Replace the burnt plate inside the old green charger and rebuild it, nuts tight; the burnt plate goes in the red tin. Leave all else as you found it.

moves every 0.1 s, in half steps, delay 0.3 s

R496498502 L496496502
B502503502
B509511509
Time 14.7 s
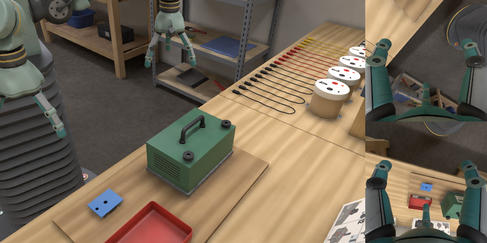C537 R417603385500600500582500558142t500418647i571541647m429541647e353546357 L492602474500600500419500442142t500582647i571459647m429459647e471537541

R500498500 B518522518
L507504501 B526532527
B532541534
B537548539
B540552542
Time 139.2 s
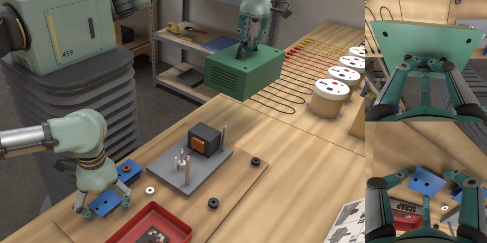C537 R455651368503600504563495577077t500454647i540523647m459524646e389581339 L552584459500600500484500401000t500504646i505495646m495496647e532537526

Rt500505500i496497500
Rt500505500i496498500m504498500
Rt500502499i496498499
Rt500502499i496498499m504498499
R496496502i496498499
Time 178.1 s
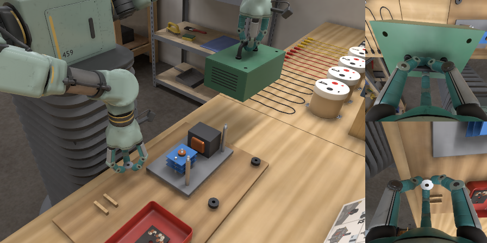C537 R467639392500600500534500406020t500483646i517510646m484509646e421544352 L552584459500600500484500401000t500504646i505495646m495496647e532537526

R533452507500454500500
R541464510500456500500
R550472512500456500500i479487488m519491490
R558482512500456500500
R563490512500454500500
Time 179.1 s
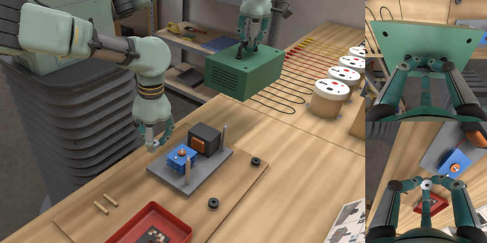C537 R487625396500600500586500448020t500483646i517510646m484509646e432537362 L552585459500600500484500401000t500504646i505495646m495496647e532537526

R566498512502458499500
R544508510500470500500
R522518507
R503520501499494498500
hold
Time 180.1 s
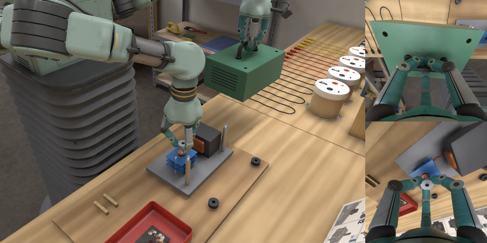C537 R503629399500600500598500479020t500483646i517510646m484509646e444543370 L552584459500600500484500401000t500504646i505495646m495496647e532537526

hold
R495498498
R492502498
R493504499
R495504498
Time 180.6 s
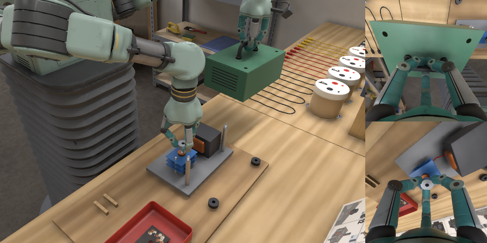C537 R503629399500600500598500479020t500483646i517510646m485509646e444543370 L552584459500600500484500401000t500504646i505495646m495496647e532537526

R497504499
R497504499
R496506500
R496504500
hold
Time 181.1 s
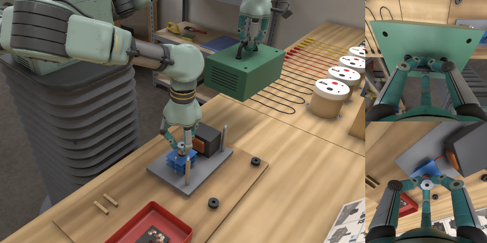C537 R502631399500600500598500479020t500483646i517510646m485509646e443544370 L552584459500600500484500401000t500504646i505495646m495496647e532537526

hold
hold
R496498502500520500500
R498498501500544500500
R498498501500582500500
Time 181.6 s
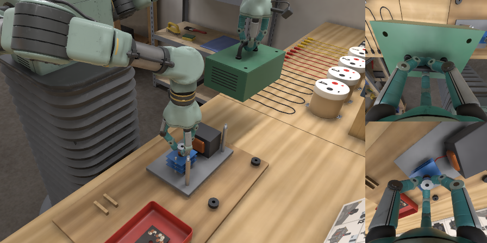C537 R502631398500600500598500479020t500483646i517510646m485509646e444544370 L552584459500600500484500401000t500504646i505495646m495496647e532537526

R498498501500610500500e508504507
R498498501500632500500
R500498500500638500500
R500498500500642500500
R500498500500640500500t501516492i478488487
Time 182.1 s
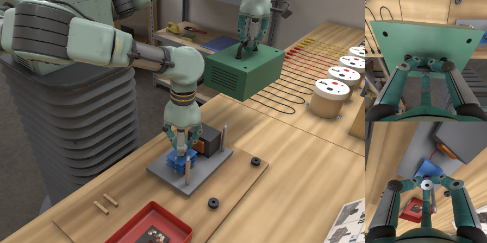C537 R502632399500600500570500428020t500483646i517509646m485510646e444544370 L552584459500600500484500401000t500504646i505495646m495496647e532537526

R499498498499642498500
R499498498499642498500
R499498498499642498500e505500504
R498498496500642500500
R498498496500640500500
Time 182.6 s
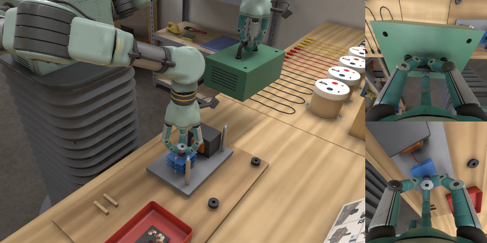C537 R503632399500600500473500404020t500483646i517510646m485509646e444544370 L552584459500600500484500401000t500504646i505495646m495496647e532537526

R496498497500640500500
R496498497500642500500
R496498497500642500500
R495498498500642500500
R495498498500642500500
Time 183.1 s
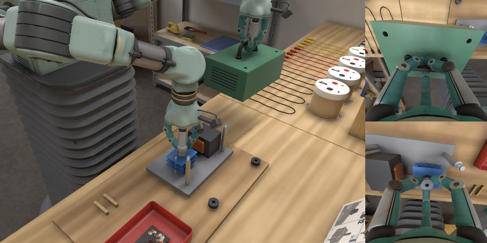C537 R503632399500600500407500464020t500483646i517510646m485509646e444544371 L552585459500600500484500401000t500504646i505495646m495496647e532537526

R495498498500642500500e505502504
R495498498500642500500
R494498501500640500500
R494498501500640500500t501515492
R494498501500640500500t501516492i478488487
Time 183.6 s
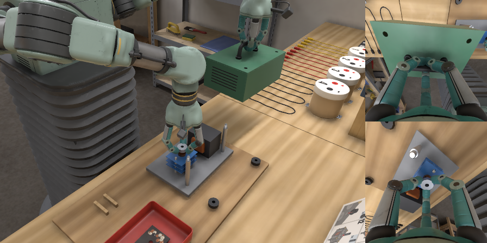C537 R503632399500600500422500563020t500483646i517510646m485509646e444544370 L552585459500600500484500401000t500504646i505495646m495496647e532537526

R495498503502642499500t501516493
R495498503502642499500t501516493
R495498503502642499500t501516492
R495498503500640500500e506502506
R497498504500634500500t501516492m518491490
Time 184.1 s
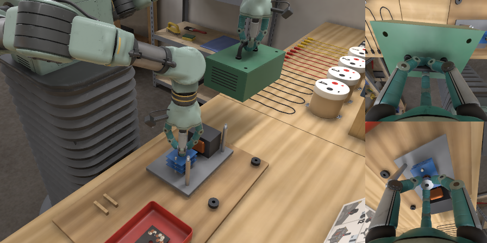C537 R503632398500600500515500599020t500483647i517510646m485509646e444544371 L552584459500600500484500401000t500504646i505495646m495496647e532537526

R497498504500594500500
R497498504502550499500
hold
Rt501516492i478488487
Rt501516492
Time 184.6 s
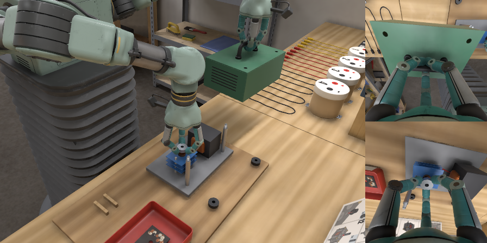C537 R503632398500600500587500548020t500483646i517510646m484509646e444544371 L552584459500600500484500401000t500504646i505495646m495496647e532537526

Rt501512495i483491491m514493493
R499498503500500500500t500504498i494497497m505498498
R499498503500496500500t500499500i501500500m499500500
R499498503500466500500t500498500i502501500m498501500
R496498502499428498500t500498500i503502500m498502500
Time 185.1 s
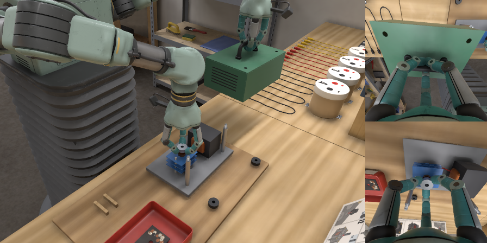C537 R503632398500600500589500545021t500482647i517510646m484509646e444544371 L552584459500600500484500401000t500504646i505495646m495496647e532537526

R496498502499390498500t500497500i503502500m497503500
R496496500500372500500t500494499i503502500m495504500
R497496499500362500500m496502500
R497496499500360500500i502501500m498501500
R497498499500358500500t500499500
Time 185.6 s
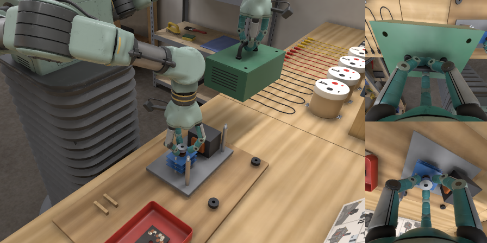C537 R503632399500600500554500584031t500477647i521512646m480512646e444544371 L552585459500600500484500401000t500504646i505495646m495496647e532537526

R496496500500360500500
R496496500500360500500
R496496502500360500500
R498496501500358500500
R497498499500358500500
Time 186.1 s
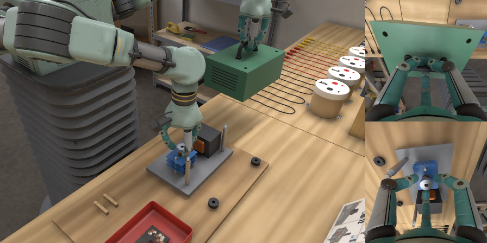C537 R503632399500600500455500589036t500474646i523513646m478513646e444544371 L552584459500600500484500401000t500504646i505495646m495496647e532537526

R497498499500358500500
R496498500500360500500
R496496500502360499500
R496496500502360499500
R497496499502358499500
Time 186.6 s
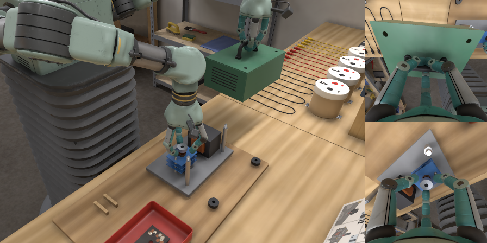C537 R503632399500600500400500506036t500474646i523513646m478513646e444544371 L552584459500600500484500401000t500504646i505495646m495496647e532537526

R497496499499358498500
R497496499499358498500
R496496500499360498500
R496498500500360500500
R496498500500360500500
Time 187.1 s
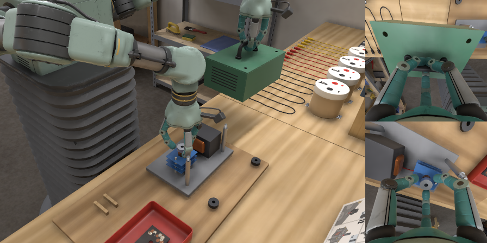C537 R503631399500600500445500417036t500474646i523513646m478513646e444544370 L552584459500600500484500401000t500504646i505495646m495496647e532537526

R496498500500358500500
R496496500500358500500
R497496499500358500500
R498496501500360500500t500504500i497498500m503499500
R498496501500360500500i496498500m503498500
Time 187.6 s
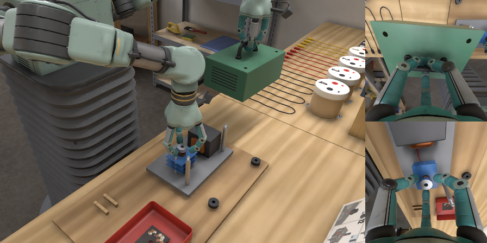C537 R503631399500600500544500410036t500474646i523513646m478513646e444544370 L552584459500600500484500401000t500504646i505495646m495496647e532537526

R496498502500366500500t500504500i496498500m503498500
R496498500500404500500t500504500i496498500m503498500
R496498500500452500500t500504500i496498500m503498500
R496496500500518500500t500504500i496498500m503498500e503496505
R497496499500570500500t500499500i496497500m500501500
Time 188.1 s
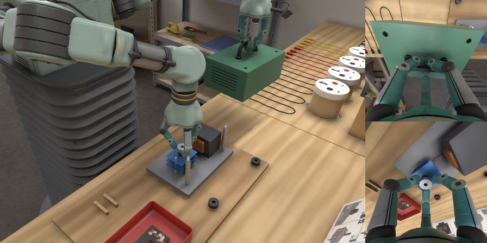C537 R503631399500600500598500480028t500478646i519511647m480511646e444544370 L552584459500600500484500401000t500504646i505495646m495496647e532537526

R497498499500610500500t500505498i493496497m507496497
R497498499500630500500t500512495i485492492m514491493
R497498499499638498500t500516492i482491489m517489490
R497496499499640498500t500516492i480491488m518488489
R497496499499640498500
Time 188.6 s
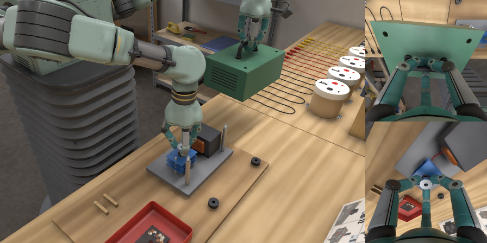C537 R503631399500600500583500444022t500480647i516508647m483510646e444544371 L552584459500600500484500401000t500504646i505495646m495496647e532537526

R496496500500642500500i480493489m517487490
R496496500500642500500
R496496500500642500500
R496496500500640500500
R496496500499640498500i480494489m516486490
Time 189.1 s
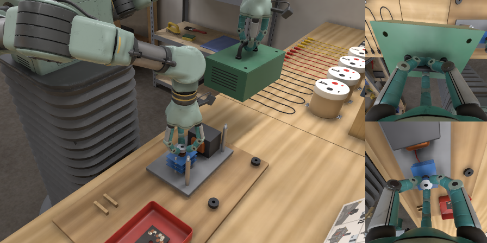C537 R503631399500600500493500400021t500482646i516507646m484511646e444544371 L552585459500600500484500401000t500504646i505495646m495496647e532537526

R496496500499642498500
R496496500499642498500e502500504
R496496500502642499500
R496496502500640500500
R496496502500640500500
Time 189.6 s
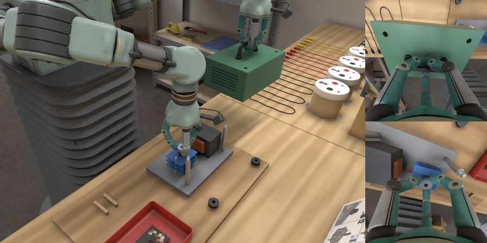C537 R503631399500600500416500447021t500482646i516508646m484510646e444544370 L552584459500600500484500401000t500504646i505495646m495496647e532537526

R496496502500642500500
R496496502500642500500
R496496502500642500500i479494489m516486489
R496496502500640500500
R497496504499640498500e505500504
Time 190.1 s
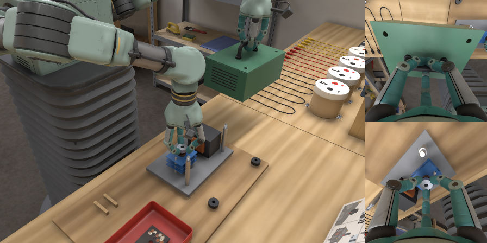C537 R503632398500600500417500555021t500482646i515508646m483510646e444544371 L552584459500600500484500401000t500504646i505495646m495496647e532537526

R499496503499640498500
R499496503500642500500
R498496501502642499500
R498496501502642499500i481491489
R500496500499640498500i482490489m518490490
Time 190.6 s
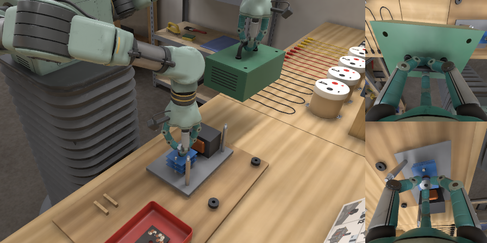C537 R503632399500600500505500600021t500481646i514510646m482508646e444544371 L552584459500600500484500401000t500504646i505495646m495496647e532537526

R500496500500634500500e506500506
R500496500500594500500
R499496498500550500500
Ri482489489m519491490
hold
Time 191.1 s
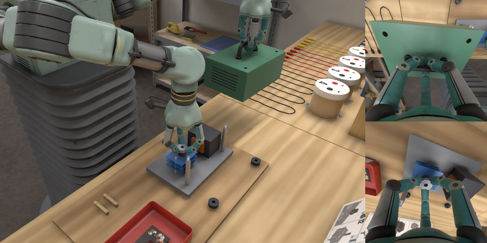C537 R503632399500600500586500551021t500481646i514510646m482507646e444543371 L552584459500600500484500401000t500504646i505495646m495496647e532537526

R497496499499500498500
hold
hold
hold
R499496498500502500500t500511495i486491492m515494493
